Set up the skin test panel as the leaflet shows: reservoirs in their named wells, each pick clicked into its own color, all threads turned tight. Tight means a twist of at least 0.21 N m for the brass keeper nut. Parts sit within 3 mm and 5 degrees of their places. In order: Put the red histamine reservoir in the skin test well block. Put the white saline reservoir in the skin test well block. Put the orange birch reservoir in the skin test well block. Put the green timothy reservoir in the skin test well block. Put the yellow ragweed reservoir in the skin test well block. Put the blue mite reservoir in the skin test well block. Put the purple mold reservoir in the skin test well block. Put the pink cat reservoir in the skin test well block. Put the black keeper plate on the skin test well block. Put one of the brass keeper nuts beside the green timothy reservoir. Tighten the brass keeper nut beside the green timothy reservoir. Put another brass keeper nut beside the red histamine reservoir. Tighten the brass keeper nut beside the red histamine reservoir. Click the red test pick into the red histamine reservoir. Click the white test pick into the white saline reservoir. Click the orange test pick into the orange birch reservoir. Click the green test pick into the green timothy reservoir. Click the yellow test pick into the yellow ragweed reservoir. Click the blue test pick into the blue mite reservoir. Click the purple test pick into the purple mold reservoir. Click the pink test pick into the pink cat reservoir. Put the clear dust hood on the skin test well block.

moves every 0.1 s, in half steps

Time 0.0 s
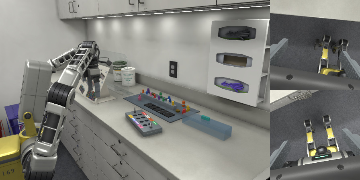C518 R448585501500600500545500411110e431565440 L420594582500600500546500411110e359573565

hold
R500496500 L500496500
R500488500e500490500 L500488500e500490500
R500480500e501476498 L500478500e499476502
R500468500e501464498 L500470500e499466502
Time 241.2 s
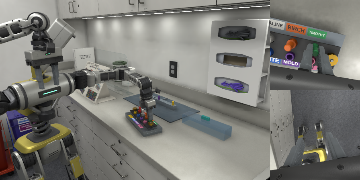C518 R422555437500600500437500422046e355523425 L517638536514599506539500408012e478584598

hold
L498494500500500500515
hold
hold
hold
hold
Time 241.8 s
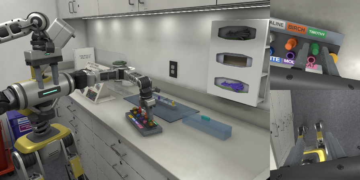C518 R422555437500600500437500422046e355523425 L517637536514599506539500408027e478584598

hold
L500500500
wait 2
L500488500
L502470502
L505446507
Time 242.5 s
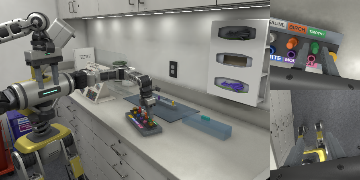C518 R422555437500600500437500422046e355523425 L517634536514599506539500408027e478584598

L512432519
L530446548
L548470577502500498520
L557490591
L559498591500500498500
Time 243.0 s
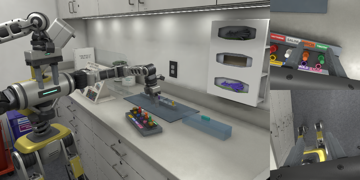C518 R422555437500600500437500422046e355523425 L525623549514599506539500408047e474581603

L561500592501500496500
L561500594
L559500593
L559500593503500497500
L559500591
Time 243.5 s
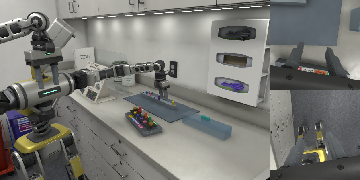C518 R422555437500600500437500422046e355523425 L542623575516599507539500408047e471581606

L559500591
L558506589501500496500
Re500502500 L554512580e520494474
L539530556
L524542530
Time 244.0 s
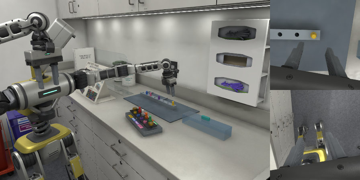C518 R422555437500600500437500422046e355523425 L557626599518598507539500408047e476581601

L510540510
L503526503
L500514500
hold
hold
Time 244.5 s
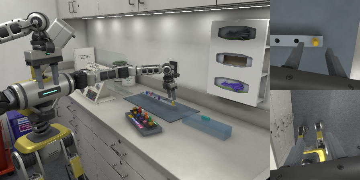C518 R422555437500600500437500422046e355523425 L558632601518598507539500408047e476582600

hold
L502510500500500500480
L506524501
L508536500
L510540500
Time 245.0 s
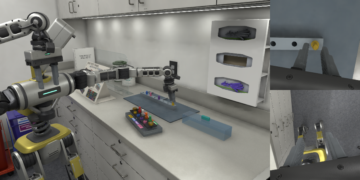C518 R422555437500600500437500422046e355523425 L560638601518598507539500408027e477584599

L508532502
L504522501
L502510500
hold
hold
L500500500500500500474
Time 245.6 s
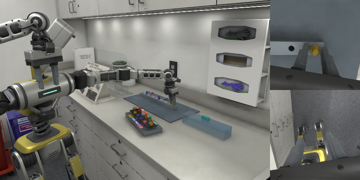C518 R422555437500600500437500422046e355523425 L560642601518598507539500408027e478585597

hold
hold
hold
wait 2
L500488500
L500472500
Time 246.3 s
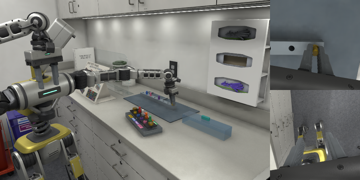C518 R422555437500600500437500422046e355523425 L560642601518598508539500408012e478585597

L500450500
L498430498
L485418493
L471420485
L448446474
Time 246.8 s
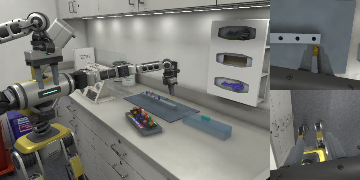C518 R422555437500600500437500422046e355523425 L557623599518598508539500408012e476581601

L426476463
L413494458
L406500452
L407502450
L407504450e452502538
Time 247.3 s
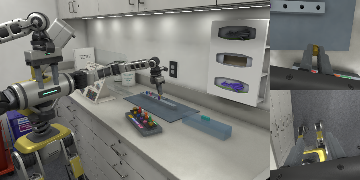C518 R422555437500600500437500422046e355523425 L535619588519598508539500408012e461580616

L406504452e458504531
L406502452500500502500e461504526
L407502450e469502520
L407504450e474504517
L408506453e477504513
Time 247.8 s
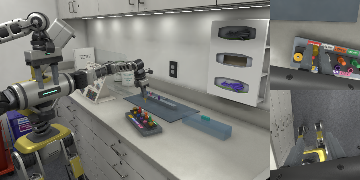C518 R422555437500600500437500422046e355523425 L509620575519598508539500408012e451581622

L416508456e481504510
L438524467
L464540479
L484540490
L495526497
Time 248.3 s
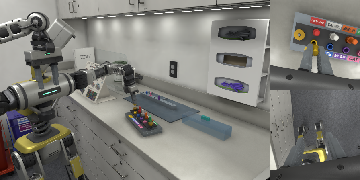C518 R422555437500600500437500422046e355523425 L495626568519598508539500408012e447581624

L498514500
hold
hold
hold
L502510500
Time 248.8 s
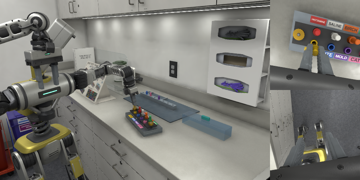C518 R422555437500600500437500422046e355523425 L495628567518598508539500408012e447581624

L502522502
L502532502
L502536500
L500532500
L500522500
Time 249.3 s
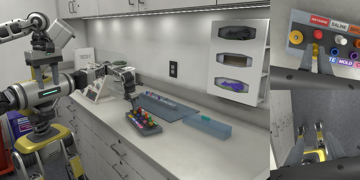C518 R422555437500600500437500422046e355523425 L495636568518598508539500408012e447581624

L500518500
L500518500
L500520500
L502524502
L502524500
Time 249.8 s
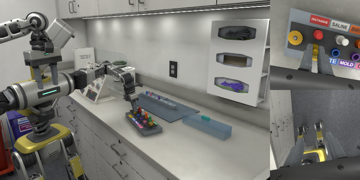C518 R422555437500600500437500422046e355523425 L495638568519598508539500408012e447580624

L502522502
L500514502
L500506500
L500498500
L498492500
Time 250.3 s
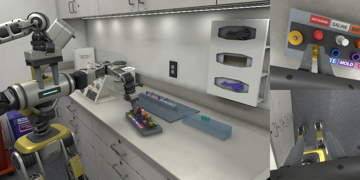C518 R422555437500600500437500422046e355523425 L495638568518598508539500408012e447580624

hold
L498492500
hold
hold
L498492500500500500515
hold
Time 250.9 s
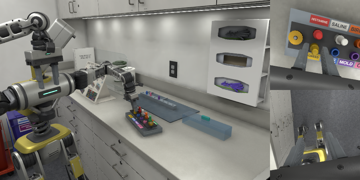C518 R422555437500600500437500422046e355523425 L495637568518598508539500408026e447580624

hold
hold
hold
hold
L500488500
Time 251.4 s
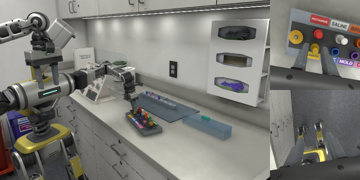C518 R422555437500600500437500422046e355523425 L495636568518598508539500408027e447580624

L502472502e500508502
L502448509e498512502
L506432520
L513446552
L521472587
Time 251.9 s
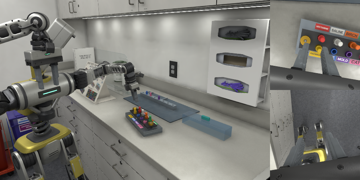C518 R422555437500600500437500422046e355523425 L497624573518598508539500408027e443582626

L526488604
L527496607500500500520e447506515
L527500607e459506511
L527502605e468504507
L526500604e476504505
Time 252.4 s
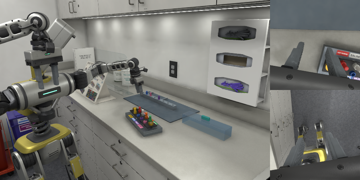C518 R422555437500600500437500422046e355523425 L504622602518598507539499408047e431583629

L525500606
L527500607
L528500605
L528500605
L529500605e522498495
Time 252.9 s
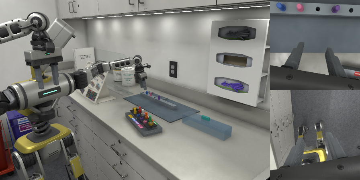C518 R422555437500600500437500422046e355523425 L511622631518598507539499408047e431582630

L529500605e535502491
L528500605
L516504600
L504512591
L501530560
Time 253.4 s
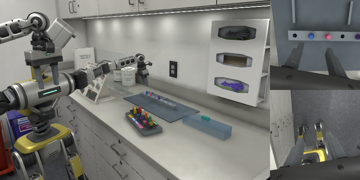C518 R422555437500600500437500422046e355523425 L516624661518598507539499408047e441581627

L501548525
L501542504
L500526500
L500512500
hold
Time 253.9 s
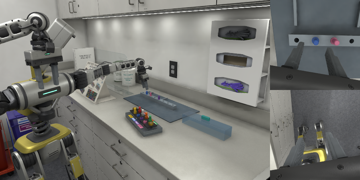C518 R422555437500600500437500422046e355523425 L516632663518598507539500408047e441583627

hold
hold
L504510499500500500480
L510524500
L512536503
L510540502
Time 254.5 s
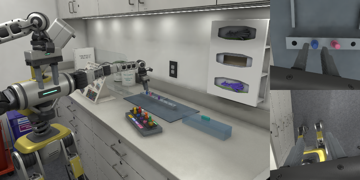C518 R422555437500600500437500422046e355523425 L517636663518598507539500408027e443584626

L508532502
L504520501
L502510500
L500504500
hold
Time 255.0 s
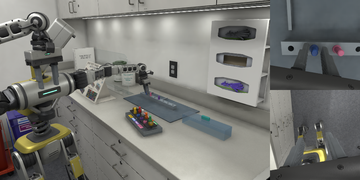C518 R422555437500600500437500422046e355523425 L518642663518598507539500408027e445585625

L500500500500500500474
hold
hold
hold
hold
hold
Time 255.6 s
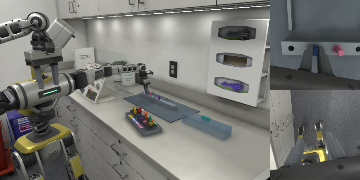C518 R422555437500600500437500422046e355523425 L518642663518598508539500408012e445585625

L500488500
L500470500
L500442500
L499420496
L496416474
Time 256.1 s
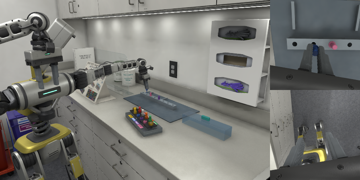C518 R422555437500600500437500422046e355523425 L518630663518598507539500408012e445582625

L491426449
L485454421
L482482399e456508515
L480498389e462512512
L481502387e472510508
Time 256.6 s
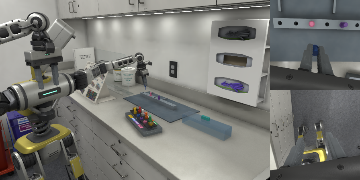C518 R422555437500600500437500422046e355523425 L515620641519598508539501408012e434582629

Re500498500 L481502387e483506504
L481502387e492504500
L481502387e504502499
L481502387e513502497
L481502387
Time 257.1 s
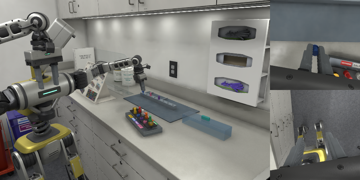C518 R422555437500600500437500422046e355523425 L509620610518598508539500408012e433583629

L481502385
L481502387
L480502389
L480500389
L480500389
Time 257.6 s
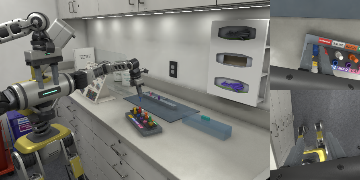C518 R422555437500600500437500422046e355523425 L504620580518598508539500408012e444581625

L482502391
L484506398
L488524426
L491540457
L496538483
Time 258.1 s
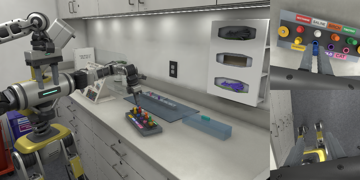C518 R422555437500600500437500422046e355523425 L500623558518598508539500408012e459581617

L499526494
L500514500
hold
hold
hold
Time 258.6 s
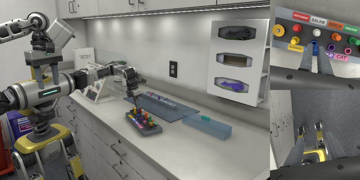C518 R422555437500600500437500422046e355523425 L500628556518598507539500408012e459581617

L500510500
L500522500
L502532500
L502536500
L500530500
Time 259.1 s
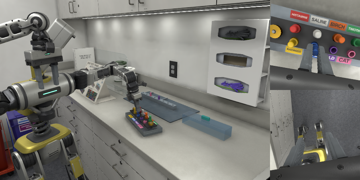C518 R422555437500600500437500422046e355523425 L500635556518598508539500408012e459580617

L500522500
L500518500
L502518500
L500520500
L502524500
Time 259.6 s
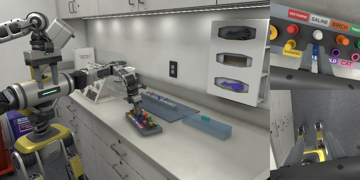C518 R422555437500600500437500422046e355523425 L500638556519598508539499408012e459580617

L502524500
hold
L500516500
L500506500
L500500500
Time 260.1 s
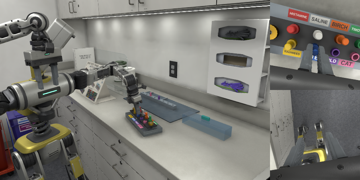C518 R422555437500600500437500422046e355523425 L500638556519598508539500408012e459580617

L498494500
L498492500
hold
hold
L500492500500500500515
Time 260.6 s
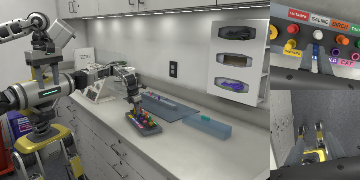C518 R422555437500600500437500422046e355523425 L500638556518598507539500408012e459580617

hold
hold
hold
hold
hold
L500490500
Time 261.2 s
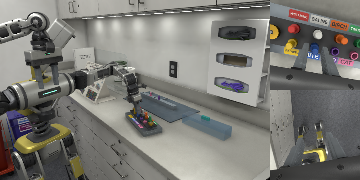C518 R422555437500600500437500422046e355523425 L500636556518598508539500408027e459580617

L500472500
L503448505
L507434516e497504503
L522446548e480506514
L538470578e464504525
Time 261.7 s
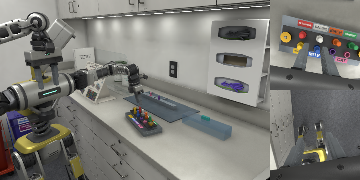C518 R422555437500600500437500422046e355523425 L504623563518598507539500408027e457581619

L546488595500500502500e459502526
L548498597500500502520e465502521
L548500595
L546500595500500502500
L546500597
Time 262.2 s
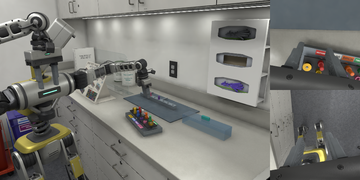C518 R422555437500600500437500422046e355523425 L515622587516599506539500408047e448581624

L548500597
L548500597502500500500
L548500595
L548500595500500500500e523504491
L548502595e532506485
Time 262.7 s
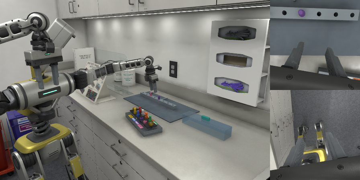C518 R422555437500600500437500422046e355523425 L529622616515599505539499408047e450581623

L545508590502500502500
L541516581
L529534554
L517546526
L508540510500500498500
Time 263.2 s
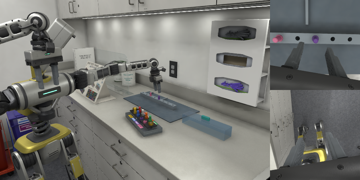C518 R422555437500600500437500422046e355523425 L537629631513599506539500408047e458581618

L502526500
L500512498
hold
L500500500
hold
L500502500500500500480
L504512501
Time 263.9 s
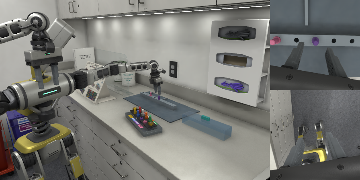C518 R422555437500600500437500422046e355523425 L537633632514599506539500408035e458581618

L508522502
L508534500
L508540502
L506532501
L504522501
